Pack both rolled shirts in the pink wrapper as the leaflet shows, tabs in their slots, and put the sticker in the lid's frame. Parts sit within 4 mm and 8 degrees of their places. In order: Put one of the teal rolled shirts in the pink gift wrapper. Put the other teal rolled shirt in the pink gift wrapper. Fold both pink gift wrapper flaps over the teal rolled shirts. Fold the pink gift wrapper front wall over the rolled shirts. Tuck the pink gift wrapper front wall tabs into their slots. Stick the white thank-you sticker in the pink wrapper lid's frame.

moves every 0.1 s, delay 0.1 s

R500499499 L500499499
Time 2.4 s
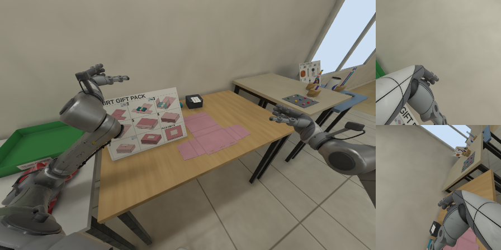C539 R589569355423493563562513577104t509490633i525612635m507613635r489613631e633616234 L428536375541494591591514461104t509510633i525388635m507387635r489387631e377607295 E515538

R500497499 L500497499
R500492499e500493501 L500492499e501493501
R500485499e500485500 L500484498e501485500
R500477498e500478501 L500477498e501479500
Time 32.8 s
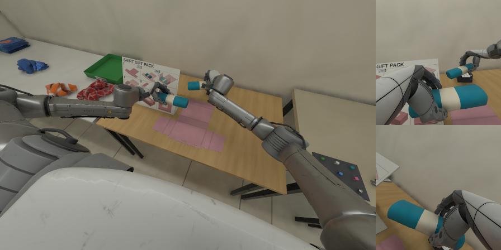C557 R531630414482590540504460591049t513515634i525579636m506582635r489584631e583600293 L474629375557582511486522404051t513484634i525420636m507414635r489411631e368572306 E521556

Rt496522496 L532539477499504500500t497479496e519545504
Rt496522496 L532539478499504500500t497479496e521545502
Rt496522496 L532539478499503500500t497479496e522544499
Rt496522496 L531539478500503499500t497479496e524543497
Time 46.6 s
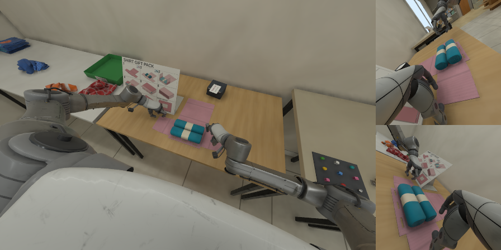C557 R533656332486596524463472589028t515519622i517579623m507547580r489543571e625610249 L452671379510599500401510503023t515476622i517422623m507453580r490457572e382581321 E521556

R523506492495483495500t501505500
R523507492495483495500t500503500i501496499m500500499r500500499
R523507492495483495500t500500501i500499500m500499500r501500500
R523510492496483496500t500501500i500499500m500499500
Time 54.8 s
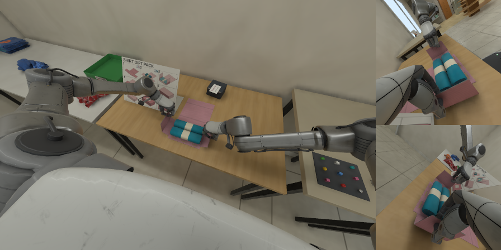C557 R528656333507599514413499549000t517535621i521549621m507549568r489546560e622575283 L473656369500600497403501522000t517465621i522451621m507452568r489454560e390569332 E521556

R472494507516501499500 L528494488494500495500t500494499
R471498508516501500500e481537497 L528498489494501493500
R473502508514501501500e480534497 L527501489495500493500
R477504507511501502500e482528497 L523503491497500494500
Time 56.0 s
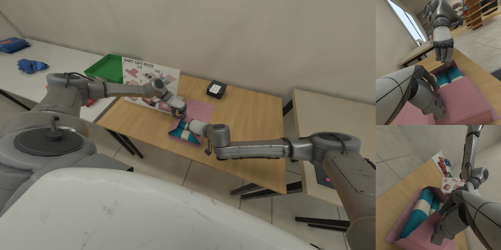C557 R511654340509591541413487548002t517534621i520554625m507549567r489547560e612592284 L490654363511599487403514522001t517466620i521445625m507452568r489453560e395576335 E521556

R501502498500491505500i500501500 L500500500503494496500
R501501498500491505500 L501499500503494496500t500501500i500499500
R501499498501491504500t500499500i500500499 L500498499503494496500t500501500
R499499498501492504500t500498501i500501500 L501498499502494496500t500502501i501499500
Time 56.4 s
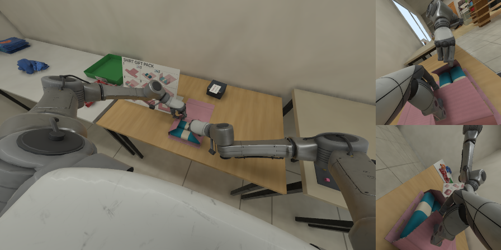C557 R511654340499591542409482536004t517532621i519557626m507549567r489547560e615590282 L490654363516598492403517514004t517467620i520443625m507452568r489453560e391576331 E521556

R496502499501494504500t499494501i499505500m500500501r500499501 L504502498501493496500t499506501i500495500m500500501r500501501
R494507500501496505500t498489501i498512498m500499505r500498505 L507506497501493496500t498512502i499487499m500501506r500502505
R494510500502498505500t498484501i498519496m500499504r500497507 L507509497500494496500t497517503i498479497r500501506
R495510500502499504500t497484503i498521496m500499508r500497507 L506510498500495496500t497516503i497479496m500500506r500501506
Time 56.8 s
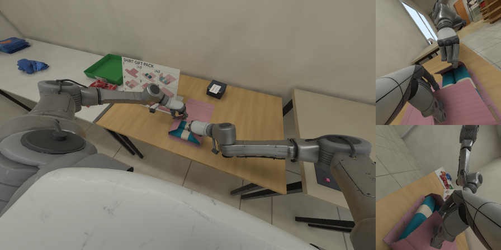C557 R509655340491590543407477529013t516526622i519563625m507548569r489546562e615592280 L492655363522598495403522506012t516473621i520437625m507452570r489455562e390579329 E521556

R496510499501499502500t498488502i499514497m500500507r500499506 L505510498500496497500t497513503i497491499m499500506r501501505
R497510500501499501500t499493502i500501501m500500506 L504510498i498501501m499501506r501501505
R498510499i500495502m500500504 L502510499501499500500
R500510499t500499501r500500501 L501510498t500501500i500503500m500500502
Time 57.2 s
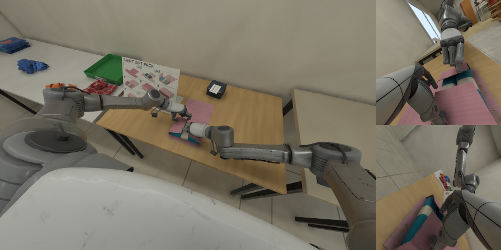C557 R507660340487589545408473527037t513511624i517580623m507547578r489544570e613599277 L494660363526597496403526501036t513490625i517422623m506453579r490456570e390585327 E521556

R501506499t500501501 L501507498t500499500
Rt500501501i500499500 Lt500498501i500501500
Rt500502501i500499500 Lt500497501
Rt500501501 L501504499t500498502
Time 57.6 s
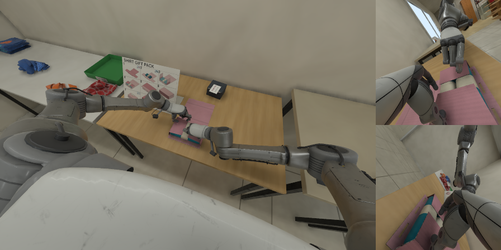C557 R507661341488589545407474527033t513513624i517576624m507547580r489543571e613600278 L494662363525597497403525501033t513488624i517424623m506453580r490456571e391585328 E521556

Rt500501501 Lt500498502
Rt500501502 Lt500498502
Lt500497502
Rt500501502
Rt500502501 Lt500496502
hold
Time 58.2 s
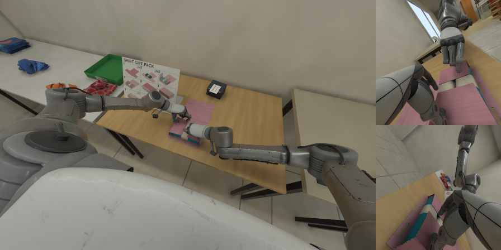C557 R507661341488589545407474527030t514515624i517576624m507547580r489543571e613599278 L494662363524597497403524501029t514484624i517424624m506453580r490456571e391585328 E521556

hold
Rt500502501 Lt500498501
Lt500498501
hold
Rt500503501
Lt500499501
Rt500502501 Lt500500501
hold
Rt500501501 Lt500501501
Lt500502501
Rt500500501
Lt499503501
Rt500499501
hold
Lt499503501
Rt500499501 Lt499504501
Rt500498501
hold
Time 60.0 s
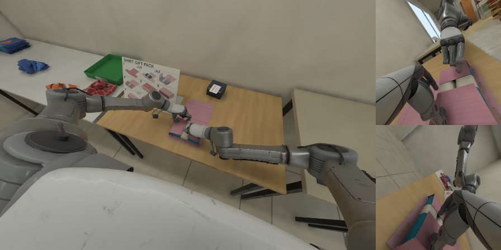C557 R507661341488589545407474527030t514515624i517576624m507547580r489543571e613599278 L494662363525597497403525501030t514485624i517424624m506453580r490456571e391585328 E521556

Lt499504501
hold
Rt500498501 Lt499505501
Rt500497501
Ri501499501
Ri504493503
Ri504503504 Lt499505501
Ri504504504
Ri503515503
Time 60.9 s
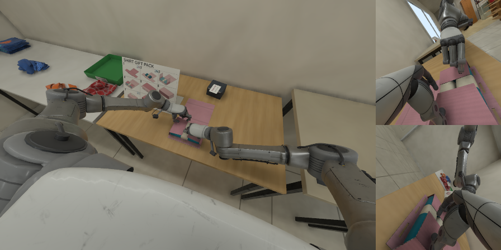C557 R507661341488589545407474527031t514515624i521577628m507547580r489543571e612599278 L494662363525597497403525501030t514485624i517424624m506453580r490456571e391585328 E521556

Ri503515502
Ri502515502
Ri501515500 Lt499506501
Ri501516499
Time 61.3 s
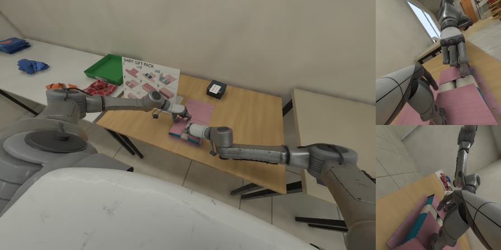C557 R507661341488589545407474527040t514515624i524595631m507547580r489543571e612599278 L494662363525597497403525501030t514485624i517424624m506453580r490456571e391585328 E521556

Ri501516498
Ri501516497
Ri501515496
Ri501512496
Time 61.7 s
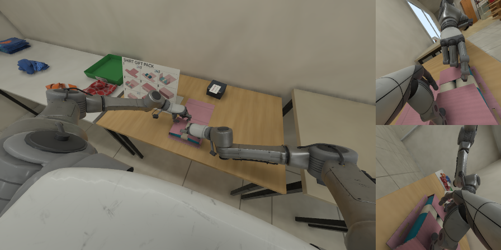C557 R507661341488589545407474527051t514515624i526617627m507547580r489543571e612600278 L494662363525597497403525501030t514485624i517424624m506453580r490456571e391585328 E521556

Ri500509498
Ri500506499
R503503498i500505499 L498503499
R506503497i501505498 L496503500
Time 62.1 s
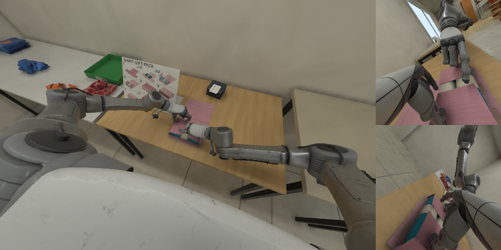C557 R507661341488589545407474527055t514516624i526627625m507547580r489543571e613599277 L494662363525597497403525501030t514485623i517424624m506453580r490456571e391585327 E521556

R506503497i500505498 L494503501
R503503497t499495501i500504499 L494503501500500499500
R501504498499502498500i500503499
R499504499499504493500i500504499
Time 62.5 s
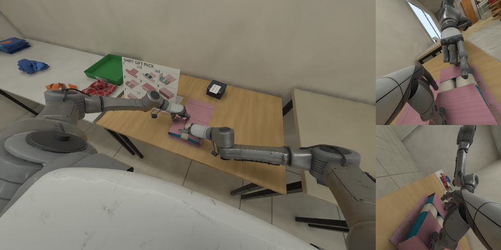C557 R508661340489589545407475527056t514518624i526633623m507547580r489543571e613599277 L492662364525597497403525501029t514484623i517424624m506453580r490456571e390585327 E521556

R498504499498506490500i501504498
R498504500498507489500i501504498
R499504499498507489500i501505497 Lt499508501
R500503499500505490500e486490517
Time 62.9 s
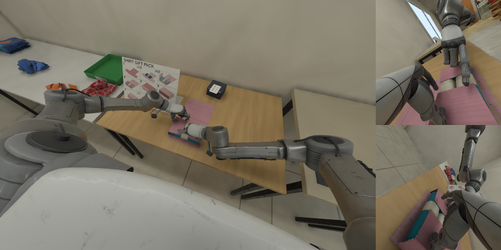C557 R508662341507590543407490536061t514516624i527638620m507547580r489543571e608594285 L492662364525597496403525501029t514484623i517424624m506453580r490456571e390585327 E521556

R500503498504503492500i500503498
R500503498508502494500i500503498 L500501499500499500500
R501504497512501494500 L502491503501495501500
R501504497515501494500 L504481507502491502500
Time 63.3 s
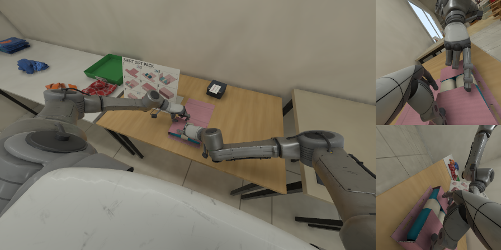C557 R508663340517584551408496538065t513514624i528643617m507547580r489543571e605596286 L492661364524597497403524498034t513488624i517424624m506453580r490456571e390584327 E521556

R500505497516500494500 L509479515502486503500
R500505496516500495500 L514486522500484505500t501495500
R501505496514500496500i501499501e494518488 L519495529498483505500t502491499
R501505497512500497500e495515490 L521501532497483505500t502491498
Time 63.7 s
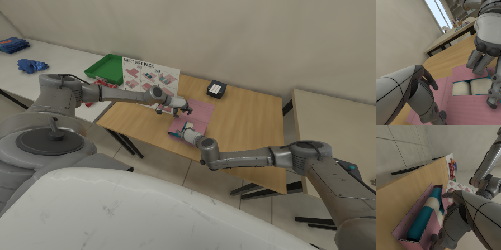C557 R508663340524569568407496537066t513513624i527643617m507547580r489543571e602605282 L497655374519598502404519477032t513487624i517424624m506453580r490456571e395572336 E521556

R501505498508500499500i502499501e496510494 L521504531497483505500t501494498
Ri502500500e499505496 L521504531497483506500t501496499
Ri502501499 L520504532497483506500t501497500
L520504533498483506500t500497500
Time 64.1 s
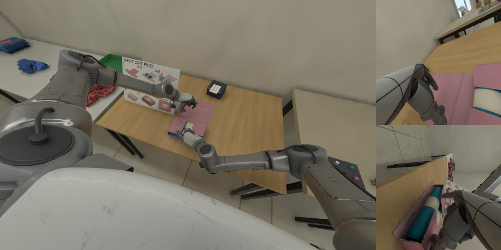C557 R508663340525564573407495536066t513513624i528642618m507547580r489543571e601606280 L506658387511599500412510453025t515480622i517424624m506453580r490456571e413560348 E521556

L519505533498483506500t500497500
L518506534497483506500t500497500
L517507534497483506500t500497500
L516509533498483507500t500497500
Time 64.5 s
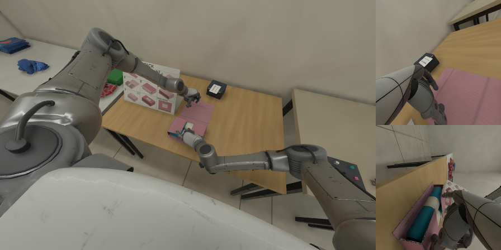C557 R508663340525564573407495536066t513513624i529643617m507547580r489543571e601606280 L512661401504600497426501433022t515476622i517424624m506453580r490456571e436551355 E521556

L516510533498483507500
L515511533498483506500e561504500
L514514532498484506500
L512516528498486505500e547527493
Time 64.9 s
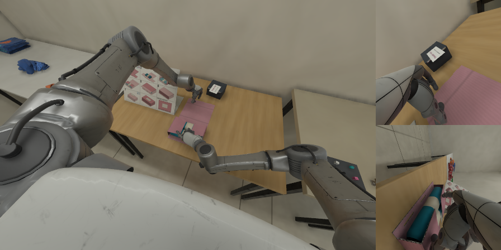C557 R508663340525564573407495536066t513513624i529643617m507547580r489543571e600606280 L518666415497600492444492418020t516474622i517424624m506453580r490456571e459552356 E521556

L509520516499491503500e528535492
L503523505
L500517499501499501500
hold
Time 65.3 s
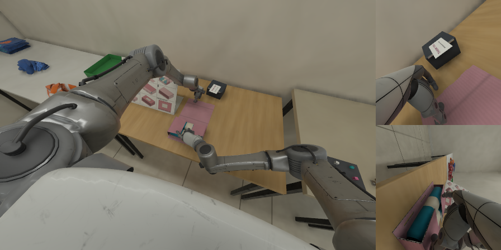C557 R508663340525564573407495536066t513513624i529643617m507547580r489543571e600606280 L520673420495599490451489414020t516474622i517424624m506453580r490456571e466563353 E521556

hold
hold
hold
R501504499500501501500
hold
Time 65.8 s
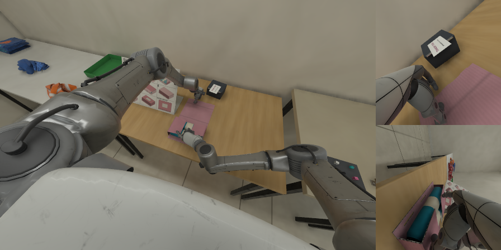C557 R508663340525564573407495536066t513513624i529643617m507547580r489543571e600606280 L520674420495599491451490413020t516474622i517424624m506453580r490456571e467563353 E521556

L500500498
hold
hold
L499499499
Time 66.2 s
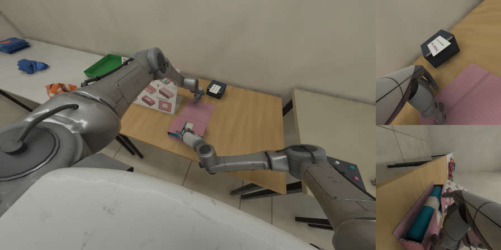C557 R507663340525564572407495537066t513513624i529643617m507547580r489543571e600607280 L520674419495599491451490413020t516474622i517424624m506453580r490456571e467563353 E521556

hold
L500501499t500497500i500503500
L500504500t500495499i501505499m500500499r500500499
L500505498t500499500i500501500m501500500r500501500
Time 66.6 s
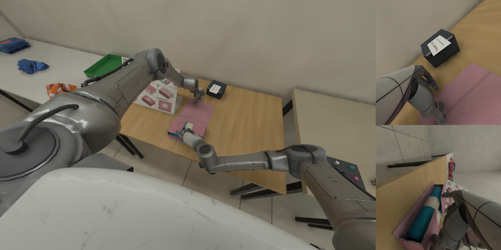C557 R508663340525564573407495537066t513513624i529643617m507547580r489543571e600607280 L520675420495599491451489413018t516473622i517425624m506453580r490456571e467564353 E521556

L498503495t500497499i500503499m501500500
L497501493t500500501i500500501m500500501
L497500491i500500501
L497500492t500501500
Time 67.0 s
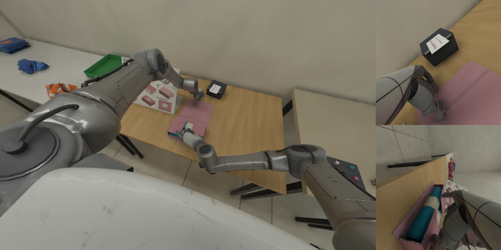C557 R508663340526564573407495537066t513513624i529643617m507547580r489543571e600607280 L519675418495600491451490413015t516471623i517426624m507453580r490457571e466563353 E521556

hold
L499502496i500504500
hold
Li501505499
L499501496i501506499
L499497495
L498493494i501507498
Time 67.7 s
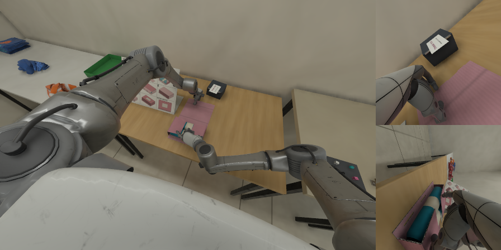C557 R507663340525564572407495537066t513513624i529643617m507547580r489543571e600607280 L519675417495600491451490413017t516471622i517424625m507453581r490457571e466561353 E521556

L499488494i501509497
L499483494499501500500
L498478494498501500500i502511496
L497475492497502500500i502512496
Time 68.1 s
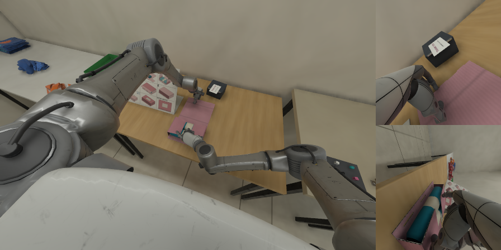C557 R507663339526564572407495537067t513512624i529643617m507547580r489543571e600607280 L518670416495600491451490413017t516471622i517422625m507453581r490457571e465553354 E521556

L498481492i502513495
hold
Li502513495
Li502512496
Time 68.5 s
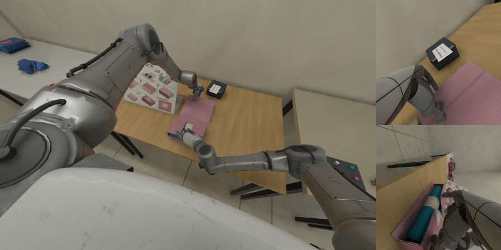C557 R507663339526564572407495537067t513512624i529643617m507547580r489543571e600607280 L518663415496599490450489414016t516471622i517425624m507453581r490457571e464548355 E521556

Li502512496
hold
L500499494502500498500i502511497
L499497492505499494500
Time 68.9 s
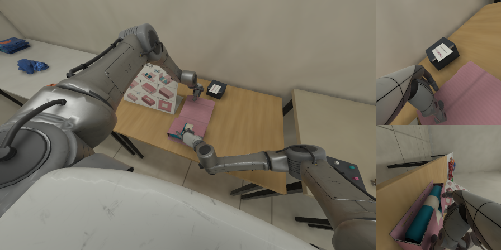C557 R507663339526564572407495537068t513512624i529643617m507547580r489543571e600607280 L518663415496599490450489414015t516471622i518427623m507453581r490457571e463548355 E521556

L497493489508498490500
L496489487510498487500
L495482485508499489500i501506498e462495502
L495472484504500493500i499494502e466485500
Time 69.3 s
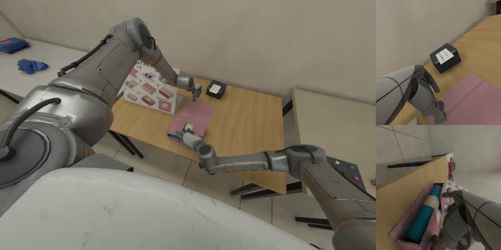C557 R507663340526564572407495537067t513512624i529643617m507547580r489543571e600607280 L517659412510599502452507412010t516471622i519437620m507453581r490457571e452544356 E521556

L494468480i498491503e477476499
L493467477499500500500e482469497
R503503500 L492469474496500503500e489467496
L491471472494501506500e497462494
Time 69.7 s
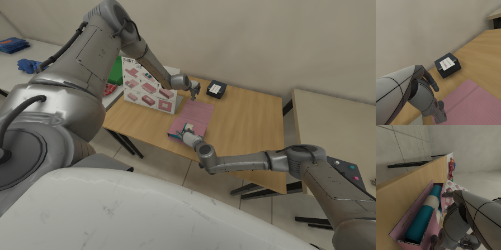C557 R508663340526564572407495537067t513512624i529643617m507547580r489543571e600607280 L514647404513599503453509412015t516471622i518428623m507453581r490457571e444531355 E521556

L490474471493501508500i500499500e504462493
L490477471492501509500e504465492
L490482471492501509500e502471492
L490486472493501509500e503476493
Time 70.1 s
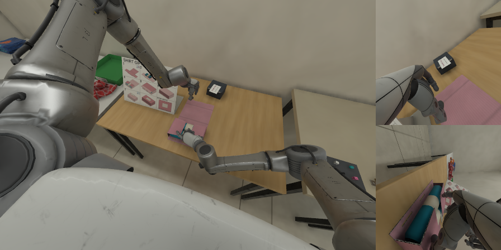C557 R508663340526564572407495537067t513512624i529643617m507547580r489543571e600607280 L509637392503600494451496413015t516471622i518427623m507453581r490457571e443517352 E521556

L492490476494500508500e505483495
L494494481495500507500e507487496
L497501488e502500500
L500510495501500501500e490518505
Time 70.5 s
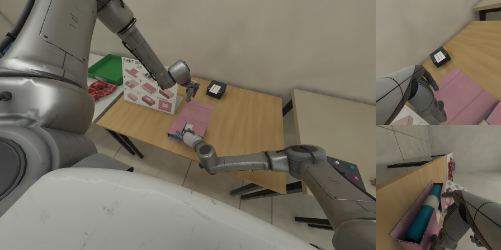C557 R508663340526564572407495537067t513512624i529643617m507547580r489543571e601607280 L506634383493599486452485414015t516471622i518427623m507453581r490457571e443512351 E521556

L500513500503500499500
L499508501
hold
hold
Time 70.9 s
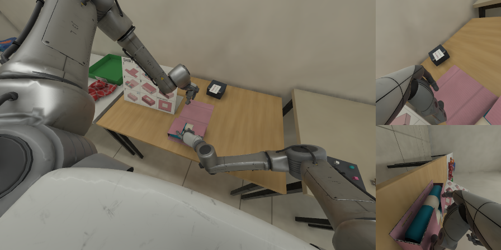C557 R508663340526564572407495537067t513512624i529643617m507547580r489543571e601607280 L506638383494599489452487413015t516471622i518427623m507453581r490457571e439518352 E521556

hold
hold
L501500499
hold
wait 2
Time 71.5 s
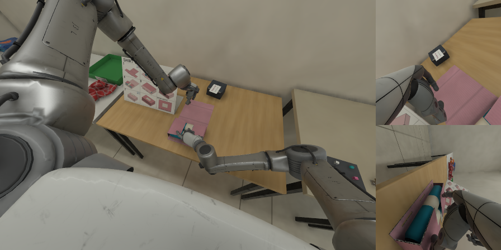C557 R508663340526564572407495537067t513512624i529643617m507547580r489543571e600607280 L506638383494599489452487413015t516471622i518427623m507453581r490457571e439518352 E521556

L501500500e495509502
Le483517502
Le475525502
Le472530501
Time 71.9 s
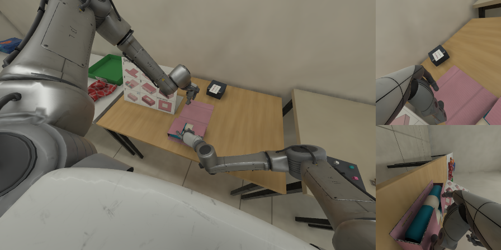C557 R508663340526564572407495537067t513512624i529643617m507547580r489543571e600607280 L506638383494599488452487413015t516471622i518427623m507453581r490457571e433524353 E521556

L500499499e473533500
Le475535499
Le477536498
Le477540496
